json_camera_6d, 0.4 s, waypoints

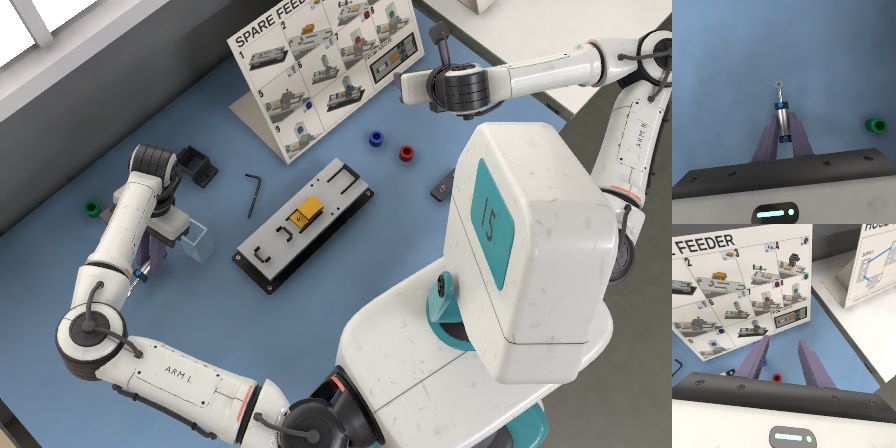R 146 -272 1178, -17 -30 94, 98 -18 12, 54. L -350 72 1200, -24 64 73, -84 -51 17, 20. Base. Camera 1197, 4 -38 -92
{"right": {"position": [0.146, -0.272, 1.178], "rotation": [-0.133, -0.939, -0.318, 0.977, -0.179, 0.119], "gripper": 0.054}, "left": {"position": [-0.350, 0.072, 1.200], "rotation": [-0.481, 0.577, -0.660, -0.844, -0.509, 0.169], "gripper": 0.020}, "base": [0.000, 0.000, 0.000]}

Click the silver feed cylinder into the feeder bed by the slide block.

{"right": {"position": [0.146, -0.272, 1.178], "rotation": [-0.133, -0.939, -0.318, 0.977, -0.179, 0.119], "gripper": 0.054}, "left": {"position": [-0.348, 0.056, 1.166], "rotation": [-0.480, 0.576, -0.661, -0.844, -0.508, 0.170], "gripper": 0.000}, "base": [0.000, 0.000, 0.000]}
